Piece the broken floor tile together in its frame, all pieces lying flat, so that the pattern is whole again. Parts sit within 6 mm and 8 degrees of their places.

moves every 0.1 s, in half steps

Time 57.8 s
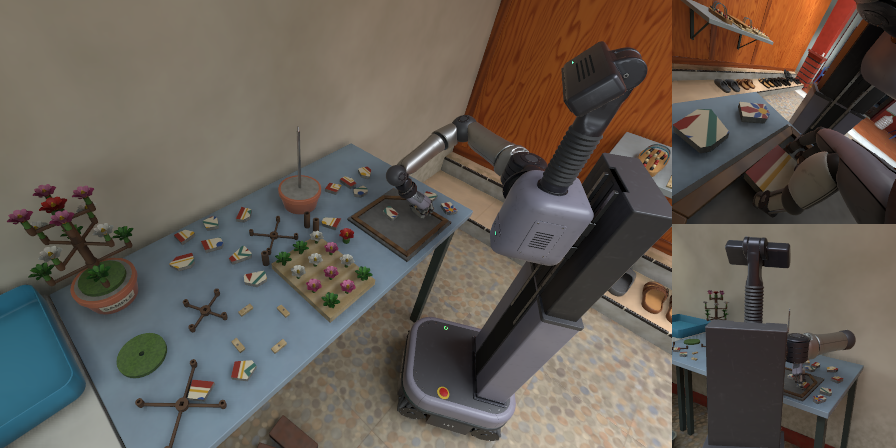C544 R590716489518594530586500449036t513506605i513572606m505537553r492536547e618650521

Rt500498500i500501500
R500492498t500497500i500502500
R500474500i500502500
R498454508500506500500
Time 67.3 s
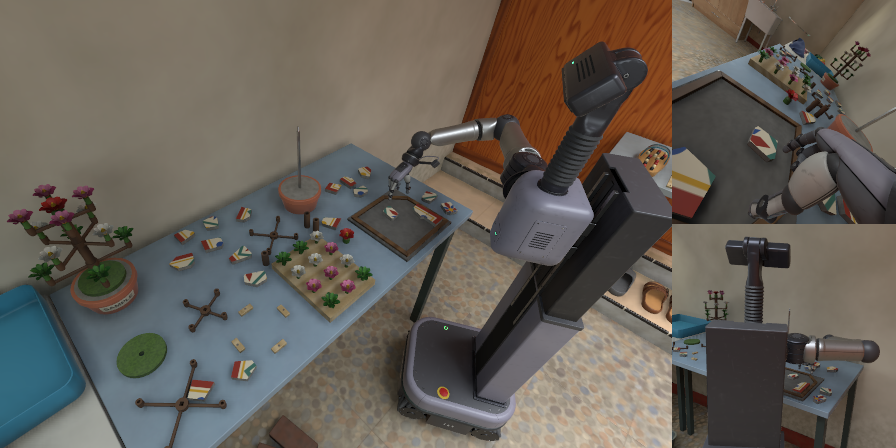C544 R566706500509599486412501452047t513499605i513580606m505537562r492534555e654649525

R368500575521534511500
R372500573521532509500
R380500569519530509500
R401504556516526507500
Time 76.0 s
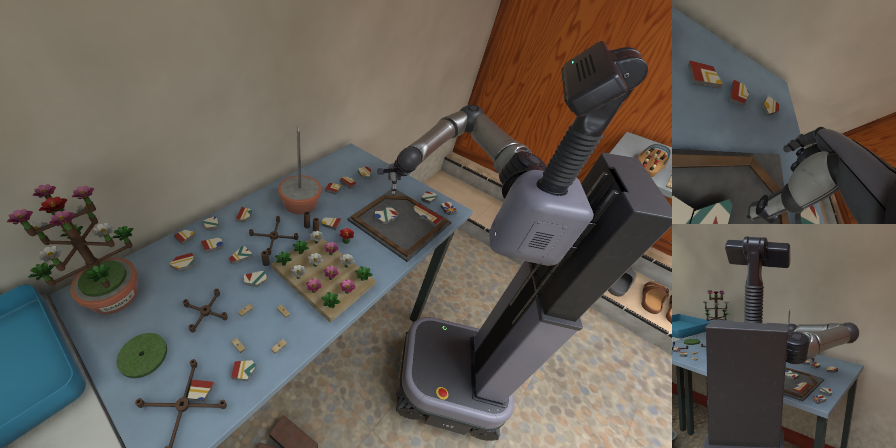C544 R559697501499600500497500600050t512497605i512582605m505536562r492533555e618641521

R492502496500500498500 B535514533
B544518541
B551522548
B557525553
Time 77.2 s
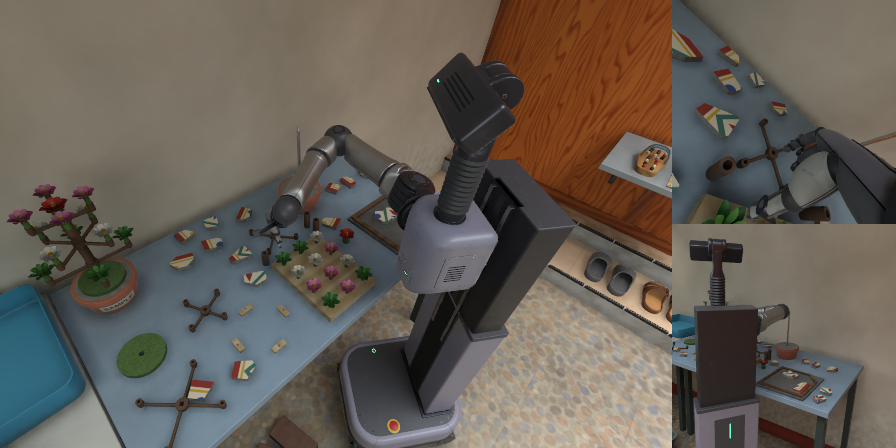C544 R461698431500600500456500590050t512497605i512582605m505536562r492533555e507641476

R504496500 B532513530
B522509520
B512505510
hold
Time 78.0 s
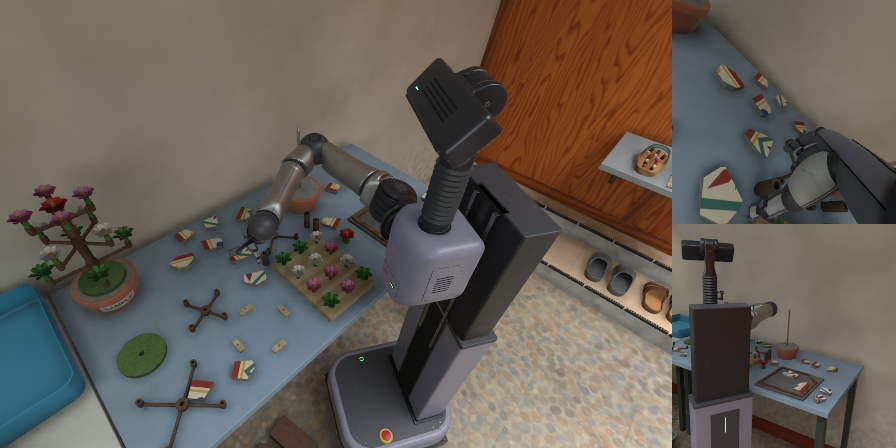C544 R450698418500600500450500587050t512497605i512582605m505536562r492533555e492641465

hold
hold
R500498502
R495498518500506500500
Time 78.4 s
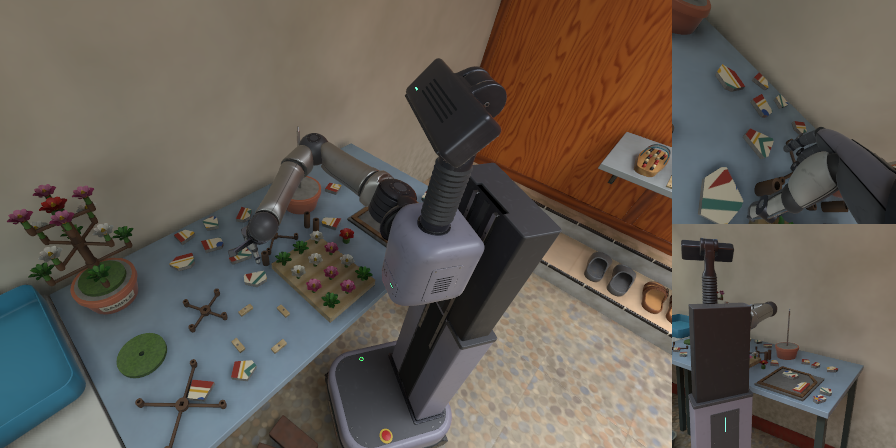C544 R450698418500600500450500586050t512497605i512582605m505536562r492533555e492641465

R488498541500514500500
R478498577500526500500
R468500608500536500500
R461500630500544500500
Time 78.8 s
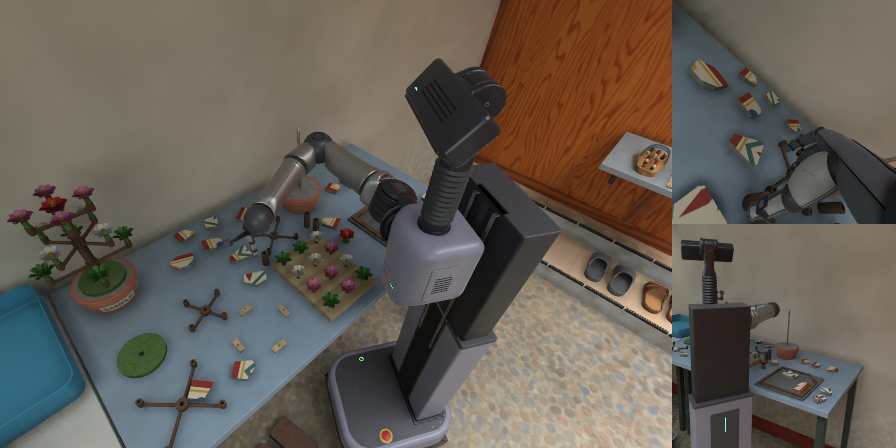C544 R447698427500600500460500591050t512497605i512582605m505536562r492533555e496641469

R456500645500548500500
R456498649500550500500
R454498653502550500500
R454498653502550502500e515514513
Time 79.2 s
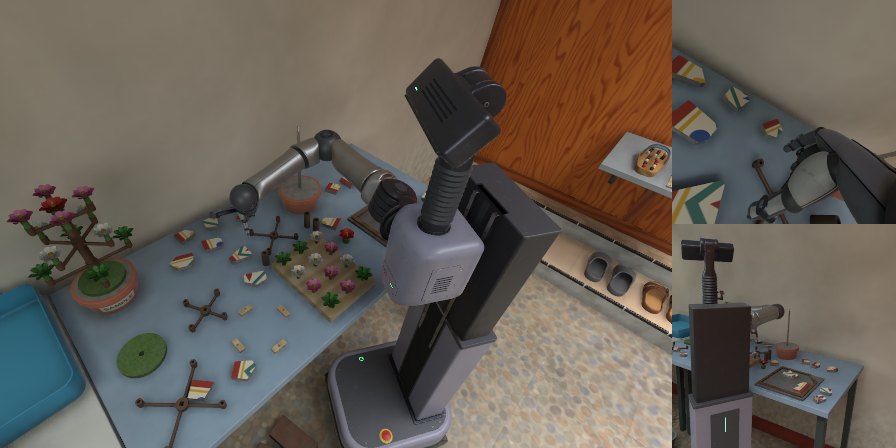C544 R440698450501600499485501599050t512497605i512582605m505536562r492533555e502643474

R454502653502550502500
R458512649502546502500
R461526636500542500500
R473542600500530500500
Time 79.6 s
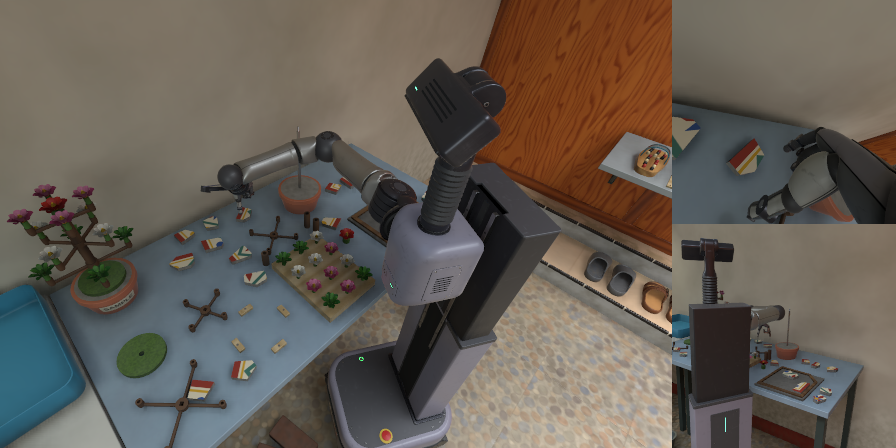C544 R433699474500600500511500599050t512497605i512582605m505536562r492533555e502644474

R483554559
R493544526
R498526508502502502500
hold
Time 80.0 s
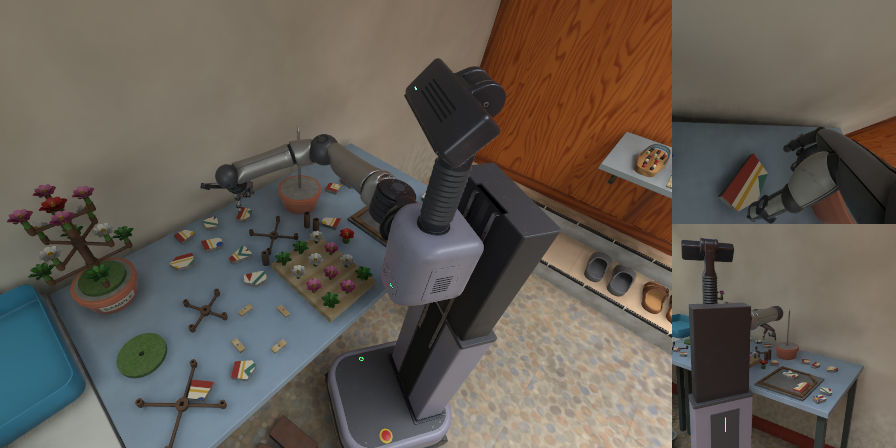C544 R431706482500600499518501598050t512497605i512582605m505536562r492533555e500646472

hold
hold
hold
R498516492
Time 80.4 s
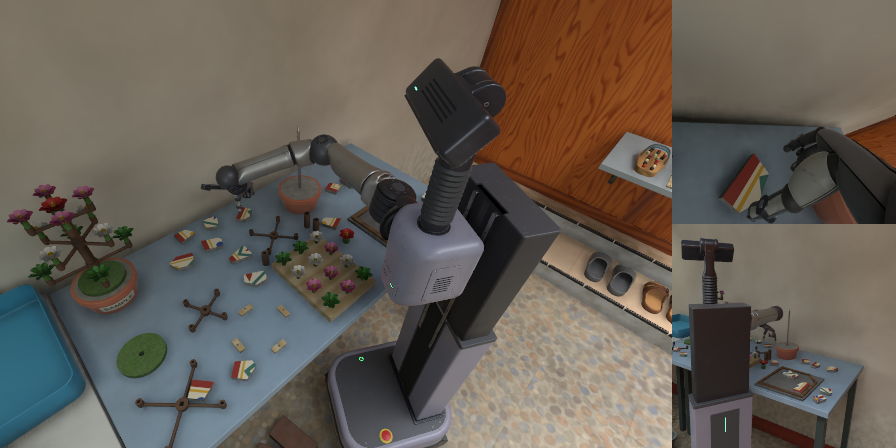C544 R431707482500600500518500598050t512497605i512582605m505536562r492533555e500646472

R495534486500498500500
R495550482
R495556482500496500500
R497548488
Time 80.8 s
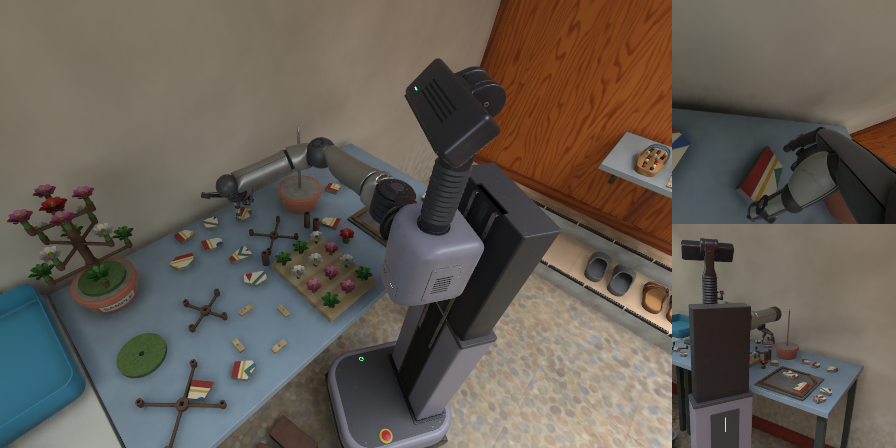C544 R430714480500600500517500599050t512497605i512582605m505536562r492533555e497647470

R500538494
R500522496
hold
hold
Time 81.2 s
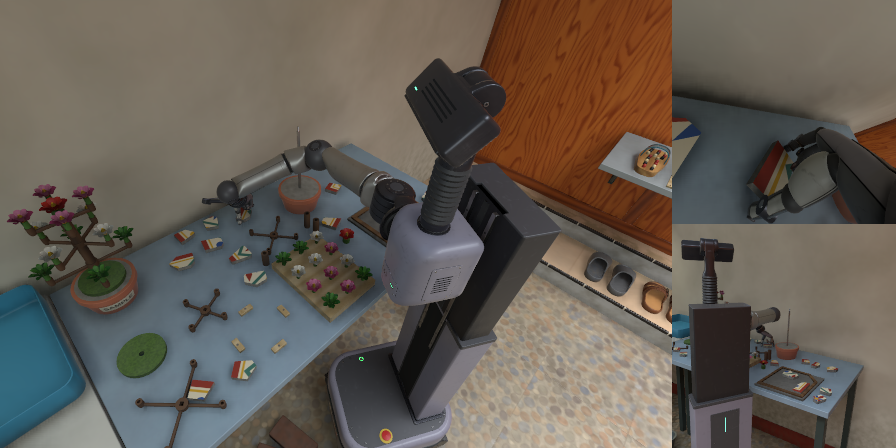C544 R430718479500600500516500599050t512497605i512582605m505536562r492533555e496648469

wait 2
Rt500507500i500492500
Rt500511500i500489500
Rt500510500i500489500
Ri500502500
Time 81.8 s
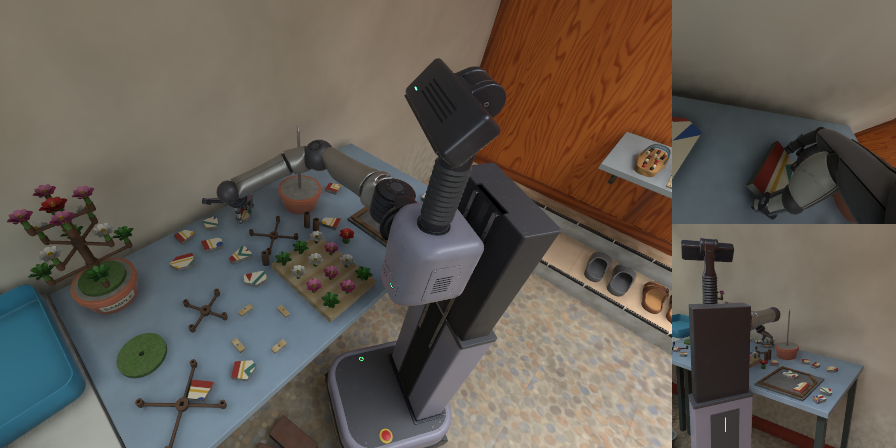C544 R429719479500600500516500599039t513504605i512574605m505536562r492533555e496648469

Rt500502500i501496500
R502494498t500507500i501490500m500500498r500501498
R502476498t500511500i501484499m500500497r500500497
R502454492500498500500t501513500
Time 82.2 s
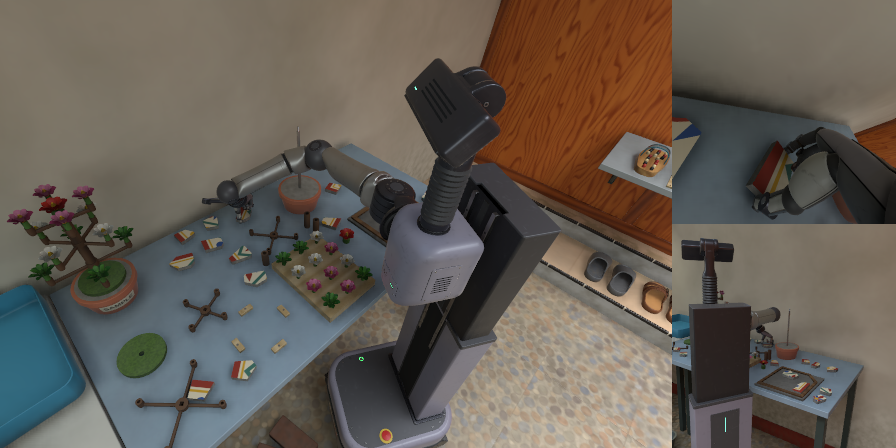C544 R430718479500600500516500599038t512504605i513573605m505537560r492534553e496648469

R502432464500492500500t501515499i501485499m500500497r500500498
R502418430500484500500t501516499r500500498e508482508
R503408404500478500500m500500497r500500498
R502398394500474500500r500500498
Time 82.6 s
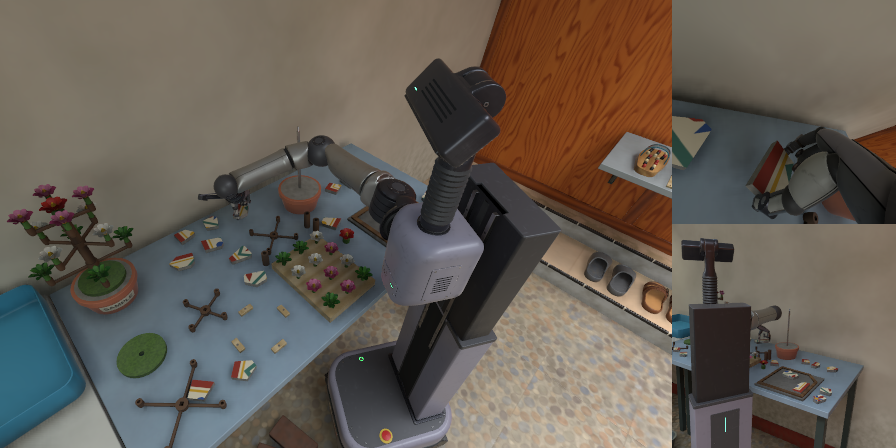C544 R429707471500600500510500600037t513504605i512572605m506537557r492534551e498645470

R503384406500472500500
R502376422500472500500m500500498r500501498
R503390440500476500500
R503414450500482500500
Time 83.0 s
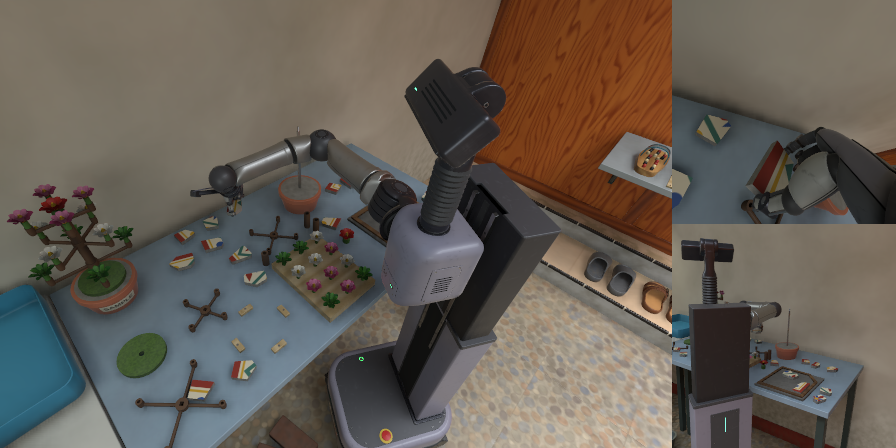C544 R429689458500600500495500600037t513504605i512572605m506537555r492534548e498640470

R502446466m500501498r500501499
hold
hold
hold
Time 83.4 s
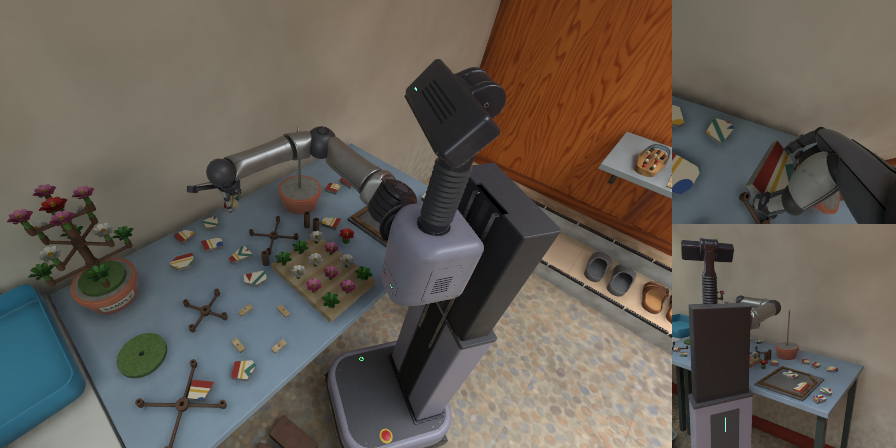C544 R429683454500600500491500600038t513504605i512572605m506538553r492535547e497638469

hold
hold
B499504494
B499510484
B499518471
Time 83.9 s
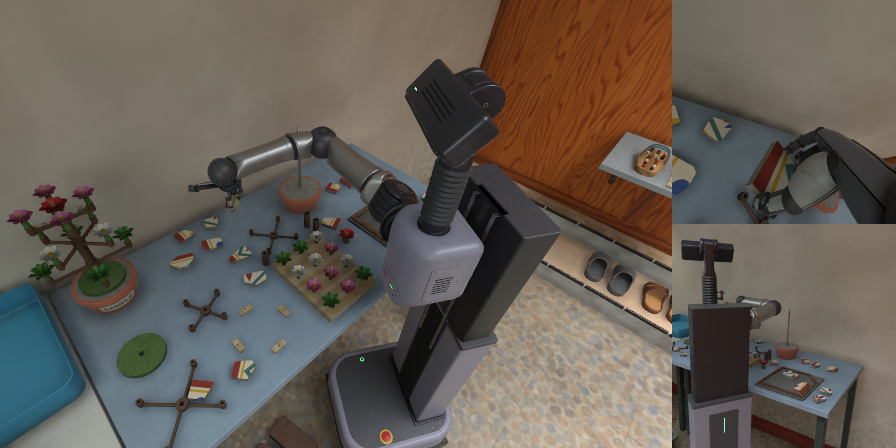C544 R431683455500600499493501600038t513504605i512572605m506538553r492535547e499638469

B499525460
B499532450
B499537441
B499542432
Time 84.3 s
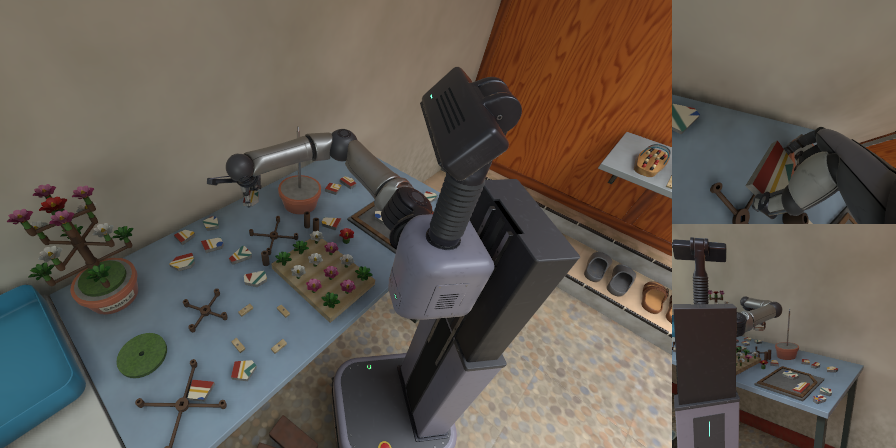C544 R446683461500600500507500600038t513504605i512572605m506538553r492535547e515638466

B499546426
B499549422
B499550420
B499551418
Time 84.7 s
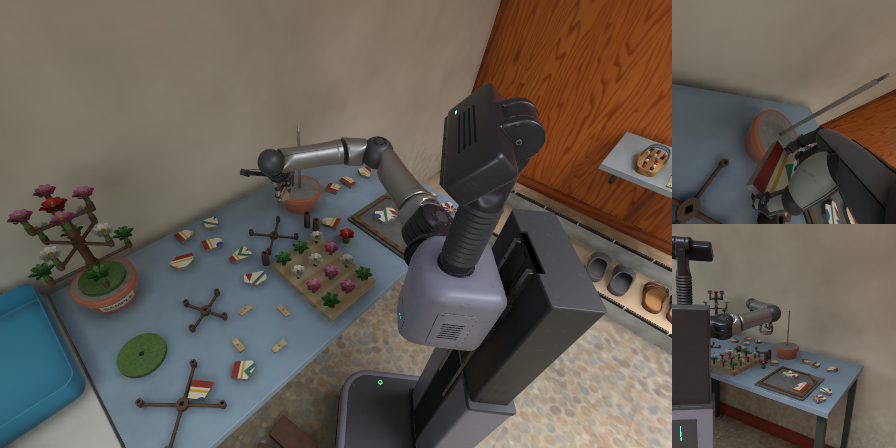C544 R471683468500600500528500596038t513504605i512572605m506538553r492535547e539638456

B500550419
B500548422
B499545428
B499541434
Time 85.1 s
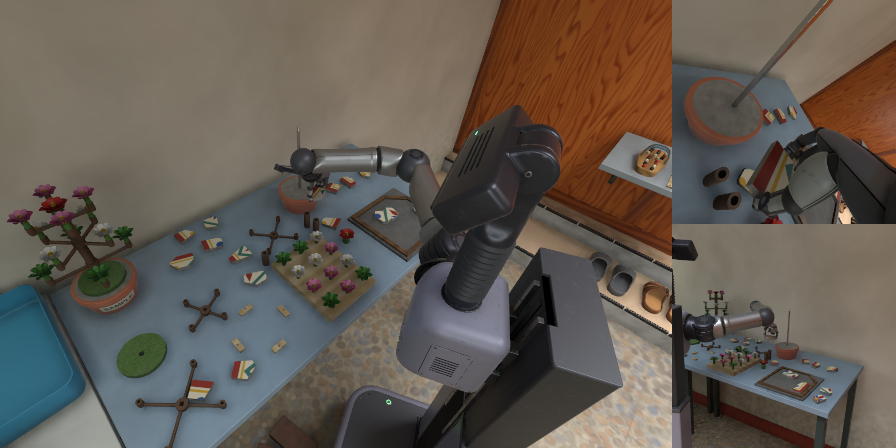C544 R497683468500600500549500587038t513504605i512572605m506538553r492535547e561638442

B499536442
B499530451
B499523462
B499516474
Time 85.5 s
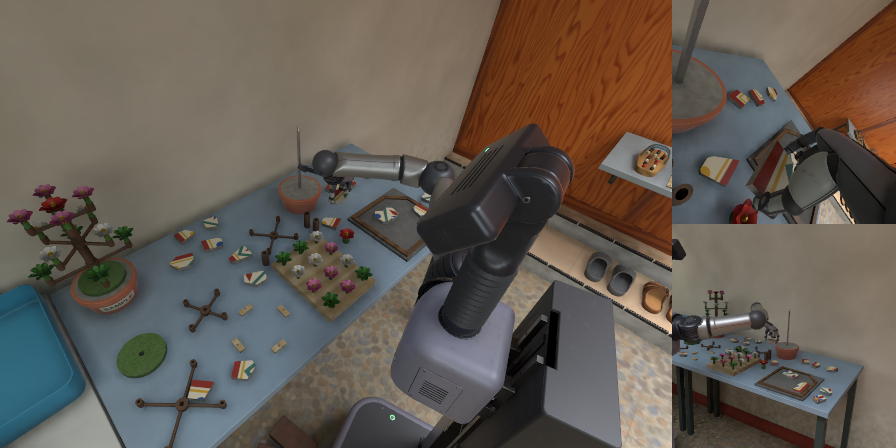C544 R514682465500600500562500579038t513504605i512572605m506538553r492535547e573638430

B499508486
hold
hold
hold
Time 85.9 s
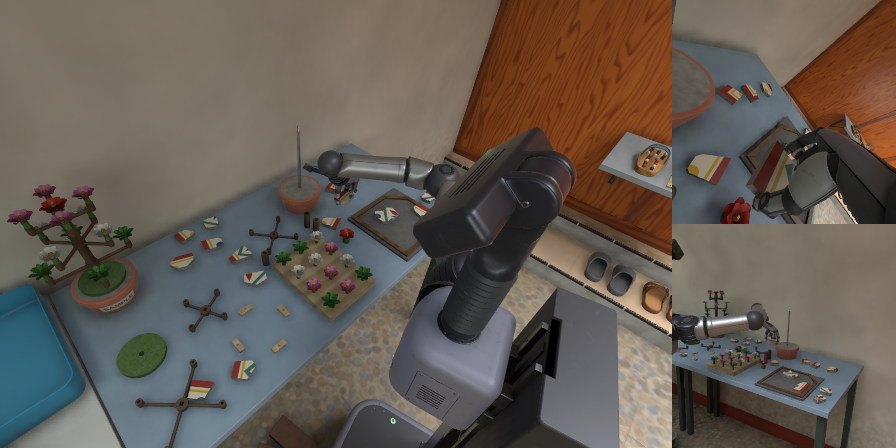C544 R517683465500600500564500577038t513504605i512572605m506538553r492535547e575638428

hold
hold
hold
hold
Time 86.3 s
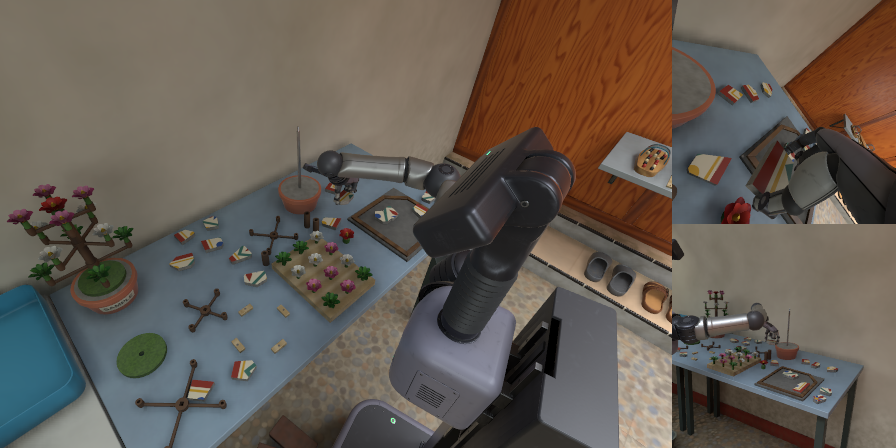C544 R516683465500600500563500577038t513504605i512572605m506538553r492535547e575638428

R512506507500502500500
R523518519500506500500
R538546530500510500500
R548572539500514500500
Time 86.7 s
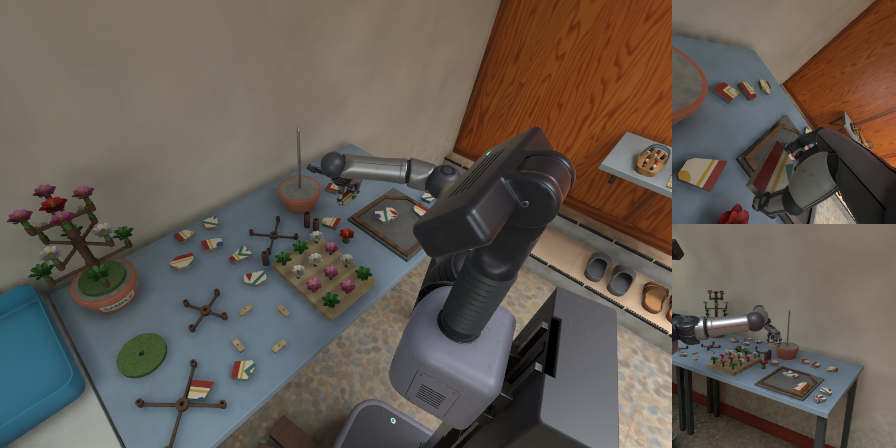C544 R520687468500600499566501575038t513504605i512572605m506538553r492535547e577639428

R555596547500516500500
R561606553502518500500
R576592564502514500500
R590568575
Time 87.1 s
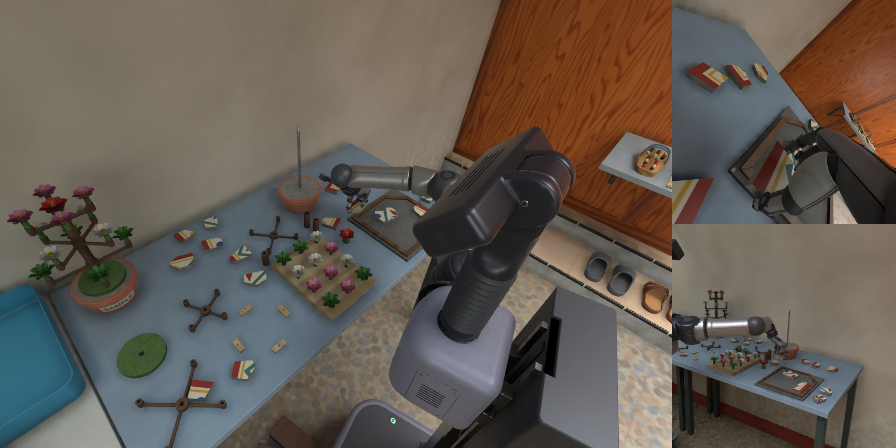C544 R530702477500600500572500569038t513504605i512572605m506538553r492535547e580643428

R599540583500504500500
R597526583
R580520568
R559520549
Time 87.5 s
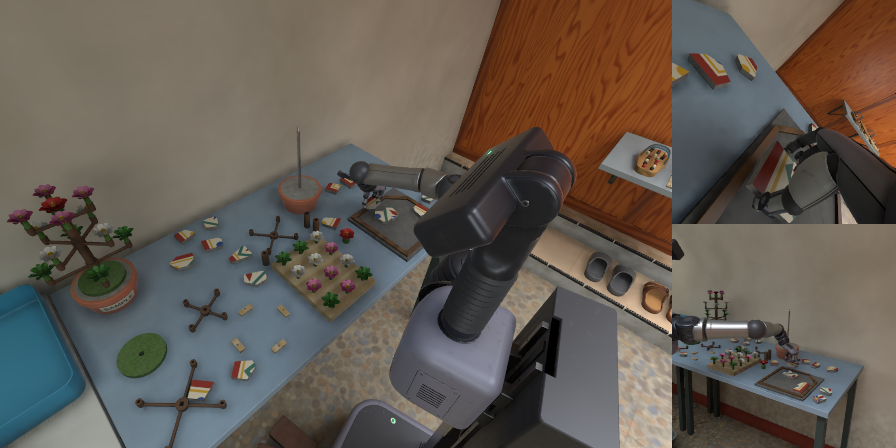C544 R544707489500600499573501568038t513504605i512572605m506538553r492535547e585645427

R533516526
R517510511
hold
R502500500
